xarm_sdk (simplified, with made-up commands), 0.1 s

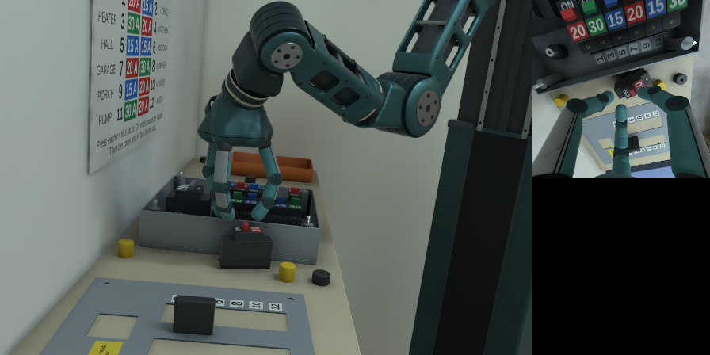R 498 -62 88, -2 1 -100, -9 100 1, 28, tips 0 -22 156, 32 18 155, -8 4 152. Base. Camera 901 513 300, -61 -76 -23, -79 60 10
arm.set_servo_cartesian([497.6, -61.7, 87.9, 179.3, -0.9, -174.7])
arm.set_gripper_position(163)
arm.move_thumb(0.0, -21.7, 155.8)
arm.move_index(32.0, 18.5, 155.1)
arm.move_middle(-7.7, 4.4, 152.4)
base.move(0.0, 0.0, 0.0)

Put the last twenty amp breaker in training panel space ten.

arm.set_gripper_position(169)
arm.move_thumb(0.0, -8.7, 152.6)
arm.move_index(46.6, 26.5, 153.5)
arm.move_middle(-7.4, 4.3, 152.3)
